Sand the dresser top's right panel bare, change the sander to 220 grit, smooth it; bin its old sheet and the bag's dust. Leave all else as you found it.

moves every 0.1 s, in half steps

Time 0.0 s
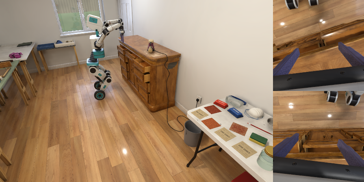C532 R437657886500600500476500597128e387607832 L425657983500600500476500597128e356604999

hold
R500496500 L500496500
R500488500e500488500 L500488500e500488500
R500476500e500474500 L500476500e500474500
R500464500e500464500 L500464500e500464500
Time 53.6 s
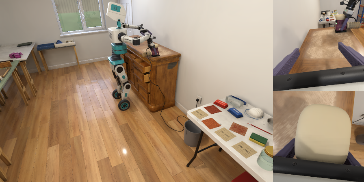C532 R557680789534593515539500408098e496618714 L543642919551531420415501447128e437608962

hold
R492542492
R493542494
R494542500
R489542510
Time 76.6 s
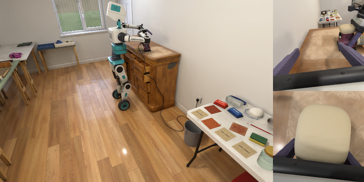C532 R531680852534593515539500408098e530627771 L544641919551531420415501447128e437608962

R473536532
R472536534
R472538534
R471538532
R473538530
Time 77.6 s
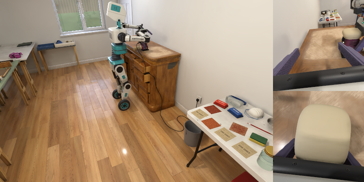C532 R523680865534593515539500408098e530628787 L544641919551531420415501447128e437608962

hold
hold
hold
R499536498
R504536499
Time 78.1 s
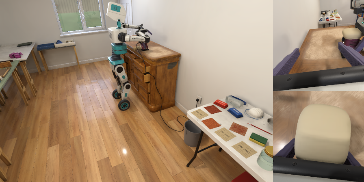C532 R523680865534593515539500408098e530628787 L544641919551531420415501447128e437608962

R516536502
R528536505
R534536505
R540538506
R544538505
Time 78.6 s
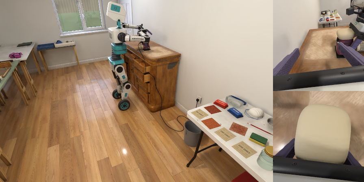C532 R531680868533593515540501408098e530627786 L543641919551531420415501447128e437608962

R544538505
R542538507
R537540508
R535540509
R537540510
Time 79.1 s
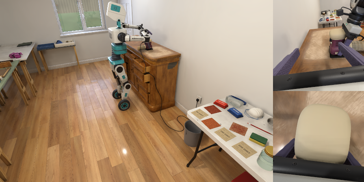C532 R541680871533593515540500408098e530627787 L543641919551531420415501447128e437608962

R537540510
R536540512
R536542512
R537542510
R537542510
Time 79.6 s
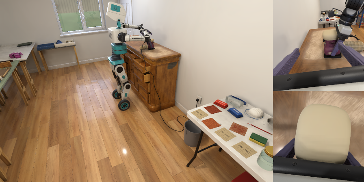C532 R550680875533593515540501408098e530626790 L543641919551531420415501447128e437608962

R537542510
R537542510
R537542510
R537544510
R535544509
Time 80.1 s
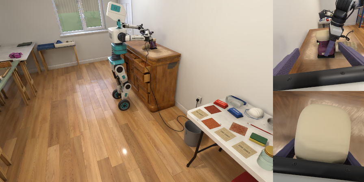C532 R559680879533593515540500408098e529626795 L543641919551531420415501447128e437608962

R535544509
R535544507
R535544507
R537546510
R536546512
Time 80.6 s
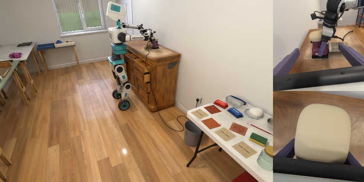C532 R567680883533593515540500408098e528625800 L543641919551531420415501447128e437608962

R536546514
R537546516
R539548516
R539548516
R536548514
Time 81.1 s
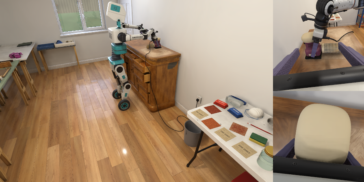C532 R577680889533593515540500408098e524623810 L543641919551531420415501447128e437608962

R527548509
R516548502
R513548499
R511548499
R507548496
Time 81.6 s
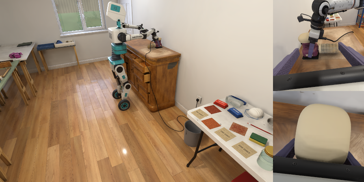C532 R580680891533593515540500408098e521622816 L543641919551531420415501447128e437608962

hold
hold
hold
R503548490
R502548484
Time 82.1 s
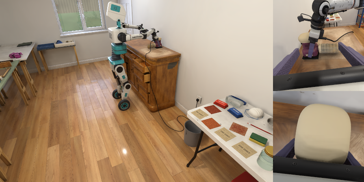C532 R580680891534593515540501408098e522622816 L543641919551531420415501447128e437608962

R507548475
R510548461
R513548452
R514548448
R514548448
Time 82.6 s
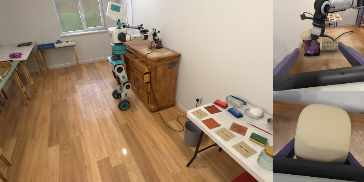C532 R582680883534593515540501408098e525623808 L543641919551531420415501447128e437608962

R514548446
R516548448
R517550451
R517550453
R517550453
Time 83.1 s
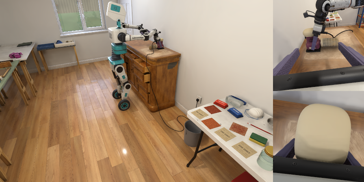C532 R586680874533593515540501408098e528624798 L543641919551531420415501447128e437608962

R518550453
R518550453
R517550453
R517550453
R517550453
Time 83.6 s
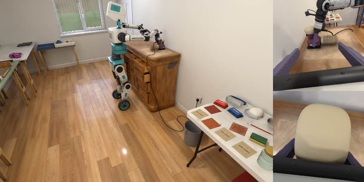C532 R590680865534593515540501408098e530624791 L543641919551531420415501447128e437608962

R517550453
R517550453
R517550453
R517550453
R515550452
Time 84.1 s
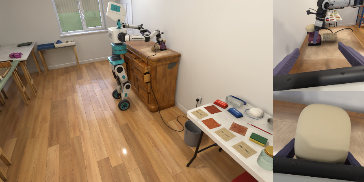C532 R594680857534593515540501408098e530625785 L543641919551531420415501447128e437608962

R515552452
R517552453
R517552453
R517552451
R515552450
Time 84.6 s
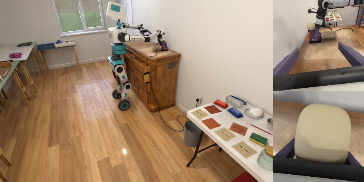C532 R598680848534593515540501408098e531625779 L543641919551531420415501447128e437608962

R515552452
R515552452
R515552452
R515552450
R515552450
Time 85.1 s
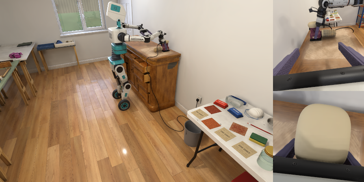C532 R601680840534593515540501408098e530625774 L543641919551531420415501447128e437608962

R515554450
R515554452
R515554452
R516554448
R516554448
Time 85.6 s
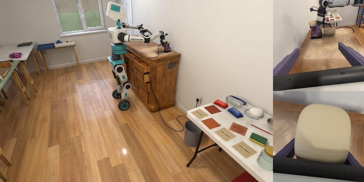C532 R605680831534593515540501408098e530625769 L543641919551531420415501447128e437608962

R515554450
R518554449
R520554449
R522554448
R522554446
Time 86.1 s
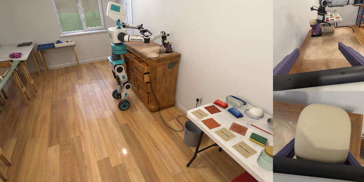C532 R610680822534593515540501408098e530625766 L543641919551531420415501447128e437608962

R522554446
R520554449
R513554458
R509554467
R505552472
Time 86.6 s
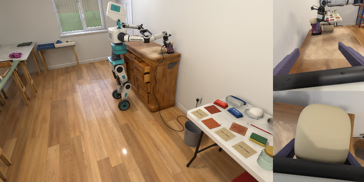C532 R614680816534593515540501408098e529625765 L543641919551531420415501447128e437608962

R504552476
R502552478
hold
hold
hold
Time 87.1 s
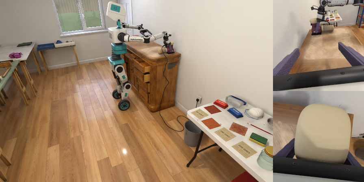C532 R614680815534593515540501408098e529624765 L543641919551531420415501447128e437608962

hold
R496554484
R491552485
R482554483
R470552480
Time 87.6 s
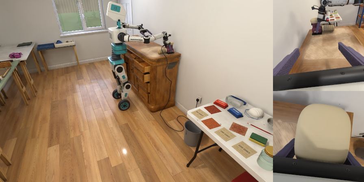C532 R612680814534593515539500408098e529625763 L543641919551531420415501447128e437608962

R462552478
R456552478
R452552479
R452552479
R456552478
